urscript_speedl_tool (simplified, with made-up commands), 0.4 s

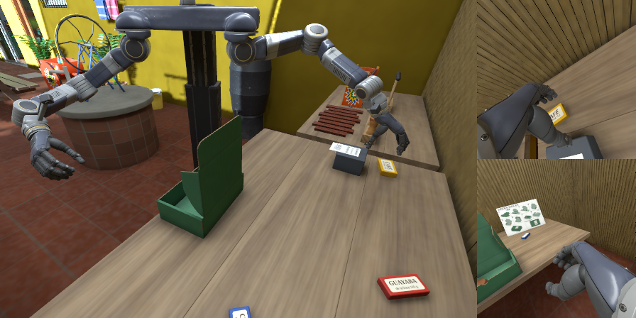R -481 383 563, 76 65 -1, 7 -9 -99, 42, tips 15 19 124, 21 75 125, 4 75 125, -12 76 122, -28 78 109. L 555 419 749, 0 100 0, -92 0 40, 87, tips 15 4 124, 21 -97 126, 5 -98 125, -13 -98 122, -27 -98 106. Base. Camera 1334, 1 53 85, 100 -1 0

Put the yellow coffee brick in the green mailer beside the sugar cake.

right: speedl(in_tool([0.000, 0.000, 0.000, 0.00, 0.00, 0.00]), a=5)
right: rq_move(145)
right: set_thumb([0.000, 0.000, 0.000])
right: set_index([0.000, 0.000, 0.000])
right: set_middle([0.000, 0.000, 0.000])
right: set_ring([0.000, 0.000, 0.000])
right: set_little([0.000, 0.000, 0.000])
left: speedl(in_tool([-0.142, -0.122, 0.072, 0.00, 0.00, -0.12]), a=5)
left: rq_move(25)
left: set_thumb([0.000, 0.000, 0.000])
left: set_index([0.000, 0.000, 0.000])
left: set_middle([0.000, 0.000, 0.000])
left: set_ring([0.000, 0.000, 0.000])
left: set_little([0.000, 0.000, 0.000])
set_base([0.000, 0.000, 0.000])
